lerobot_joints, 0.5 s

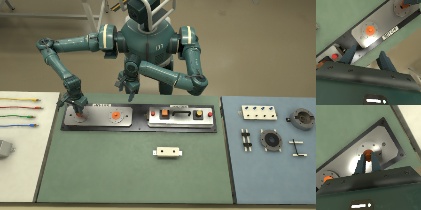R joints 81 85 -75 126 -104 87 64, 396 -376 90, 29 -12 -95, -38 -92 -1, 16. L joints 101 4 -74 106 -91 91 54, 342 -108 201, 23 -25 -94, -75 -66 0, 69. Torso joints 337. Base. Camera 826 33 1099, -43 3 -90, 0 100 3
{"right_j1.pos": 80.7, "right_j2.pos": 84.6, "right_j3.pos": -74.9, "right_j4.pos": 126.5, "right_j5.pos": -103.7, "right_j6.pos": 86.8, "right_j7.pos": 64.2, "right_grip.pos": 15, "left_j1.pos": 101.4, "left_j2.pos": 4.0, "left_j3.pos": -74.5, "left_j4.pos": 106.1, "left_j5.pos": -90.7, "left_j6.pos": 91.0, "left_j7.pos": 54.4, "left_grip.pos": 63, "t1.pos": 336.5, "forward.pos": 0.0, "left.pos": 0.0, "turn_left.pos": 0.0}

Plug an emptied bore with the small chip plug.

{"right_j1.pos": 79.0, "right_j2.pos": 84.8, "right_j3.pos": -75.8, "right_j4.pos": 126.7, "right_j5.pos": -105.4, "right_j6.pos": 84.8, "right_j7.pos": 64.7, "right_grip.pos": 0, "left_j1.pos": 101.4, "left_j2.pos": 4.0, "left_j3.pos": -74.5, "left_j4.pos": 106.1, "left_j5.pos": -90.7, "left_j6.pos": 91.0, "left_j7.pos": 54.4, "left_grip.pos": 63, "t1.pos": 336.5, "forward.pos": 0.2, "left.pos": 0.2, "turn_left.pos": 0.0}
